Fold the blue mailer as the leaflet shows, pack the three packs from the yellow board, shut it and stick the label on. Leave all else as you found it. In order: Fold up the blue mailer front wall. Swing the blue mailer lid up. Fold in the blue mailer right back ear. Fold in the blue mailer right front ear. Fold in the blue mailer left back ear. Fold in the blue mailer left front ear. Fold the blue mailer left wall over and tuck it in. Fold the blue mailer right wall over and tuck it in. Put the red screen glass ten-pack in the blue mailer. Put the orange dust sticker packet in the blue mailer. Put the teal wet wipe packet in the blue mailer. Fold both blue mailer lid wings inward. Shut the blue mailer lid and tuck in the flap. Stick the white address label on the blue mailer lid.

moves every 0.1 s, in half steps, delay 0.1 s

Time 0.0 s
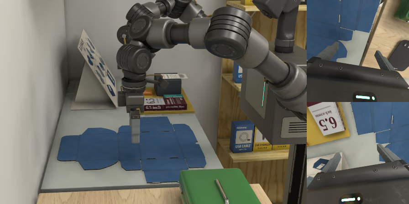C519 R480632652500600500511500401110e524553696 L490627537500600500510500401110e548549513

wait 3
Re498496501 Le499496498
Re495494503 Le497494495
R500502500e493492504 Le496492493
Re492492506 L500502500e494492492
Re490490505 Le495488490
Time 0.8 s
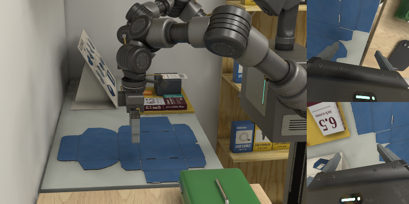C519 R480632652500600500511500401110e523551696 L490627537500600500510500401110e547548512

Re490488505 Le493486490
Re490486505 Le493484490
Re488484505 Le491484489
Re488482505 L502502501e491482489
Re488482505 Le491480489
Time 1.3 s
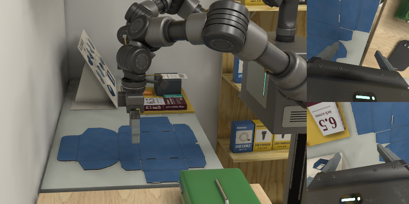C519 R480632652500600500511500401110e520548697 L490627537500600500510500401110e545544510

Re486482504 Le489480488
Re486480504 L500500500e488480490
Re486480504 Le488480490
Re487482502 Le488480492
Re487482502 Le488480492
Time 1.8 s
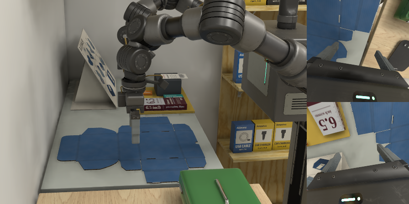C519 R480632652500600500511500401110e517543698 L490627537500600500510500401110e543540508

Re487480501 Le488480492
Re487482501 Le488480492
Re487482501 Le489480495
Re489482501 Le489480495
Re490482499 Le488480497
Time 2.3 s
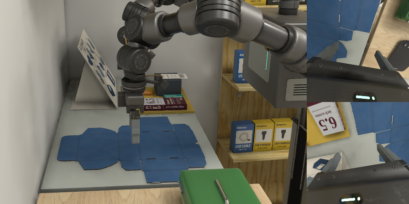C519 R480632652500600500511500401110e514539698 L490627537500600500510500401110e540535507

Re490482499 Le488482497
Re490482499 Le488482497
Re490482497 Le488482497
Re490482497 Le490480499
Re490484497 Le490482499
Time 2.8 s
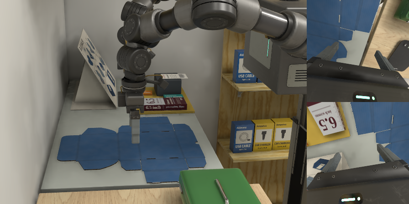C519 R480632652500600500511500401110e512535697 L490627537500600500510500401110e537530506

R500498500e490484497 L500498500e490482499
Re493484496 Le492484500
Re495486496 Le494486500
Re497490497 Le496490501
Re496492499 Le496490501
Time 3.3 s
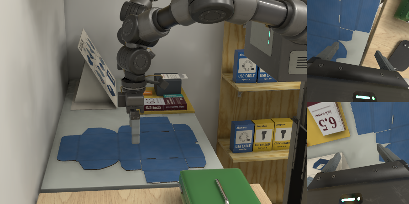C519 R480632652500600500511500401110e510532696 L490627537500600500511500401110e535527506

Re496494499 Le496492501
L502498501
R500498500
Re500496500 Le500496500
hold
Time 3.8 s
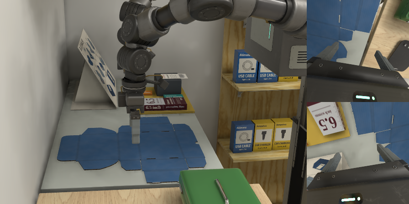C519 R480632652500600500511500401110e510531696 L490627537500600500510500401110e534526506

hold
hold
hold
E498501
L500498500 E482508
E457520
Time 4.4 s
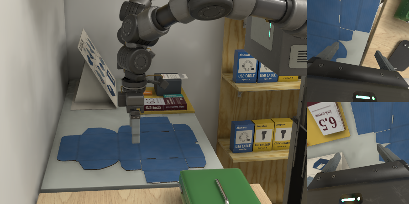C519 R480632652500600500511500401110e510530696 L490627537500600500510500401110e534526507

E434531
E428534
E444526
hold
hold
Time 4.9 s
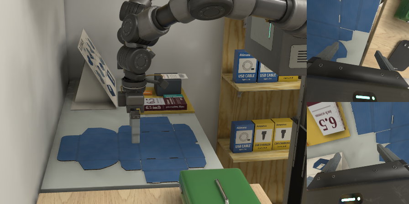C519 R480632652500600500511500401110e510530696 L490627537500600500510500401110e534525507

hold
hold
hold
hold
R531508471500476500490e496516492 L503506524508524504460e505522482
R559518441502450502500e493520474 L508512548518550509500e510542465
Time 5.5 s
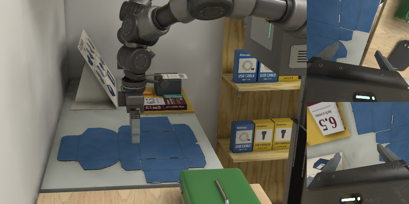C519 R481632651500600500514500401110e510531696 L490627538500600501507501400110e535526506

R581526420502432502500e490518452 L511516564525566511500e511544467
R578522418502432504500e493506438 L511514562525568513500
R580524418502432502500 L509516566525568513500
R581526422502432502500 L511520568523568515500
R579526422500432500500 L509524572523568517500
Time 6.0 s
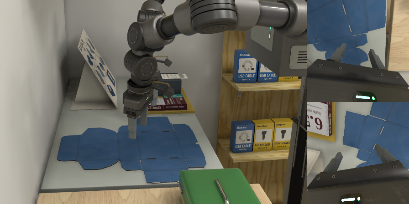C519 R500638632498600501564503423100e508534682 L493631553496597522453518414070e536534501

R579524422500432500500 L509528570523566521500
R581524420502432502500e506510408 L511536572523566525500e498536496
R580524418502432502500e512508401 L511540570523564529500e496540500
R580524420502432502500e517512399 L511544572523562531500e494546504
R578524420500432502500e522516403 L511548572524560533500e496554504
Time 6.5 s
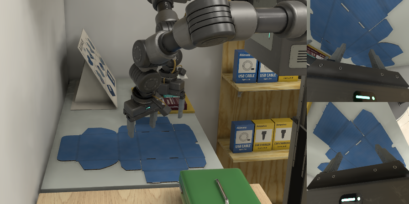C519 R518644613496600501595504469100e510537660 L495639570494591542413516454070e535543501

R579524422500432502500e524530409 L511552574524560535500e494562508
R573522427500436502500e524540421 L511548570524556533500e493558514
R552516450502456500500 L508534548515538523500
hold
R504500498
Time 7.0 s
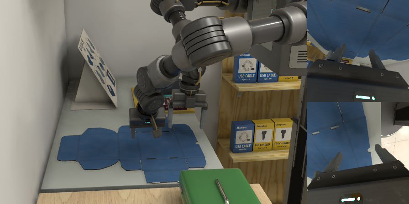C519 R532648599495600500599505511100e514543644 L497648582494582557401500490070e533553504

L500500502
hold
hold
R496518498e496530506 L500532498
R494538498 L502560498
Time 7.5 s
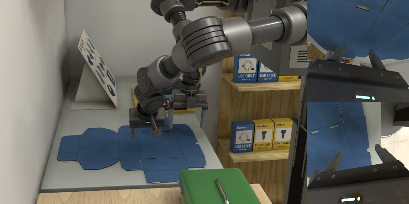C519 R532649599495600500599505510100e514544644 L497649582494582557401500489070e533554504

R492552500e496560510 L502564500
R490550500e500552506 L498538500
R494536500e500540506 L498518500
R498520500e500528506 L502516500500500500500
R500514500e498526510 L502520500
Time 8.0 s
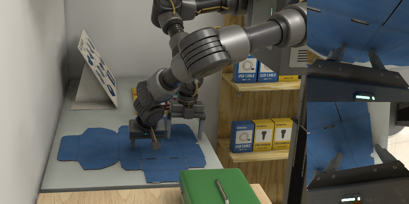C519 R531659599495600500599505510100e514556646 L497658582494582557401500490070e533561506

R498510500e498522510 L502526500
R496508500e500514504
Re500508502
hold
hold
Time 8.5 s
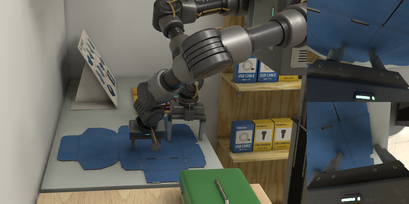C519 R531659599495600500599505510100e514559647 L497658582494581558401500490070e533561506

hold
R488504501
R482502499
R474500499
R474498497
R480494499
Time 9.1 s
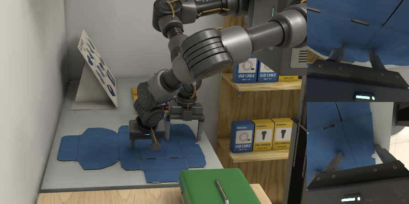C519 R529659599496600500599504511101e513559648 L497658582494581558401500490070e533561505

R482490499
R484486499
R484484497
R484480497
R484476497
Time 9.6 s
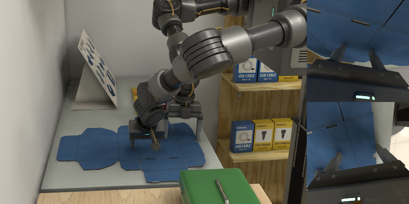C519 R528657599496600500599504511102e513556648 L497658582494581558401500489070e533561506

R482478497498502504500
R486482499
R504498500
R520512501
R524532501
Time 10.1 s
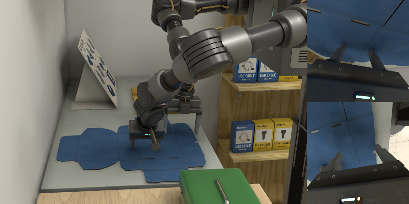C519 R528654599495600500599505510100e513555648 L497658582494581558401500489070e533561505

R508536502
R488528501
R478512499e500500500
R478498499
R486488499
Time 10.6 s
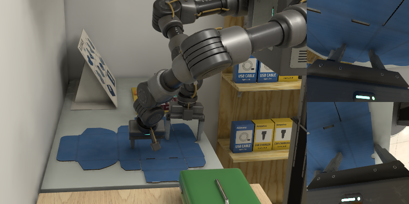C519 R529659599494600500599506510100e513558648 L497658582494581558401500489070e533561505

R486480499
R486474499
R482472499
R480470497
R472468497
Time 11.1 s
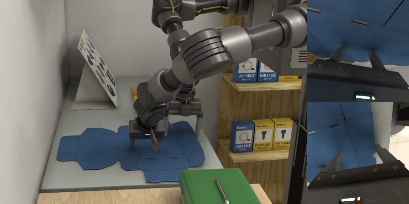C519 R528654599495600500599505510101e513554649 L497658582494581558401500489070e533561506

R466466496
R456472496
R446478494
R434484493
R426492493
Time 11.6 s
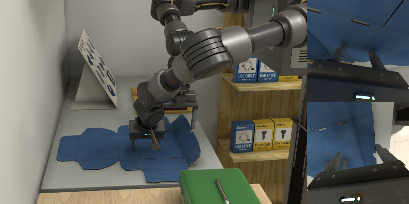C519 R521647598496600500599504511101e512549650 L497658582493581558401500489070e533561506

R428500493e498488498
R434506495
R440514495
R446524494
R452532496
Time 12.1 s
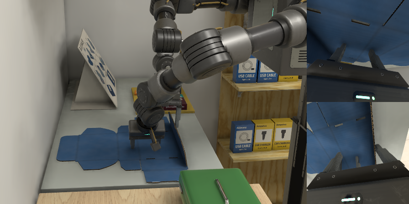C519 R508647597495600500599505510100e512548650 L497658582494581558401500489070e533561506

R460534498
R474526499
hold
R490512500
hold
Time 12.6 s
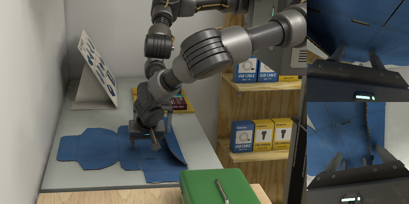C519 R502651596496600499599504510101e512551649 L497658582493581558401500489070e533561506

hold
hold
hold
hold
hold
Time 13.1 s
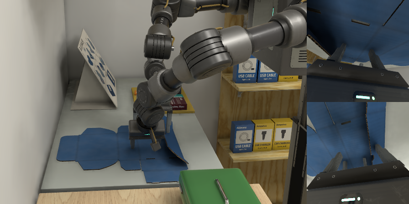C519 R502651596496600499599504510100e512551649 L497658582494581558401500489070e533561506

hold
hold
hold
R514504503500500502460
R536500504500500502460
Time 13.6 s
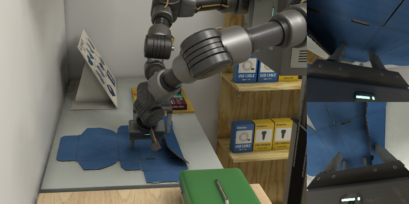C519 R502651596496600499599504510100e512551649 L497658582494581558401500489070e533561506

R554498508500498502460
R558496507500498502460 L504524500
R558494507500500502460 L504512500
R556492505500500502460e500492494 L502498500
R556492505500500500460e502490492 L502484500
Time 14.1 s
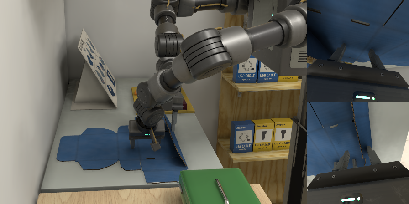C519 R515649598495600499599505510038e512550651 L497658582494582557401500489070e533561505

R556490505500500500469 L500472500500500500500
R542490504500500500500 L500472500
L496488500500500500460
L454498496500500500460
L414500494500500500460
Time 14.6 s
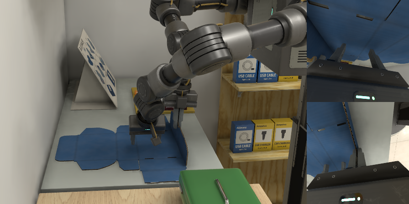C519 R524648598494600499599506511002e512549650 L496653582494582557401500489062e533558505

L424502493500500500465
R500502502 L462500498
hold
hold
L502500500
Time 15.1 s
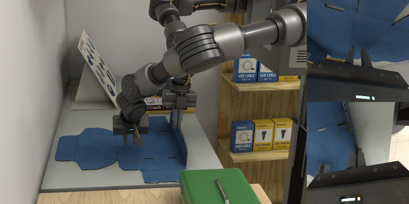C519 R524648599494600499599506511002e512549650 L485654581494582557401500489020e531559510

hold
hold
hold
hold
L498510498
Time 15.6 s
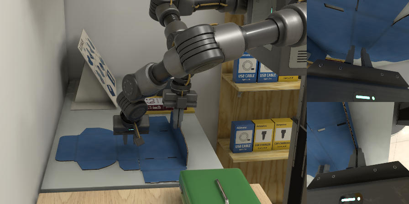C519 R524648599494600499599506511002e512549650 L484654581494582557401500489020e531559510

L494520498
L492524498
L494520500e497506512
L498514500e494506510
L502514500
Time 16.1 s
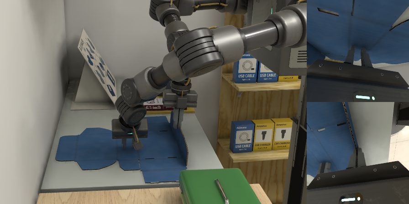C519 R524648599494600499599506511002e512549650 L483658581494582557401500489020e530561512

L502514500
R500498500500502498500 L502520500
R494480498501502488500
R486460499503500478500
R478446497503500470500
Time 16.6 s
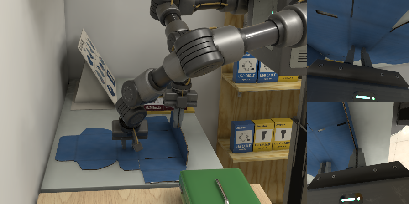C519 R524646598498600500599502511002e511547651 L483658581493581558401499489020e530562512

R472442497503500468500
R466444496503502468500
R462444496505502470500
R458448496505500470500
R458452496503500472500e513466469
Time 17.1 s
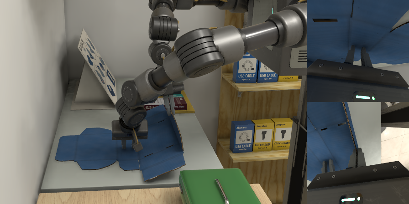C519 R517633598523597502597477510002e512541651 L483658581493581558401500489020e530562512

R470468497503502482500e513474471
R486488499502502494500e505484488
R508512502500500508500e498496506
R522526503499500516500e495502516
R530536505499500522500e491508522
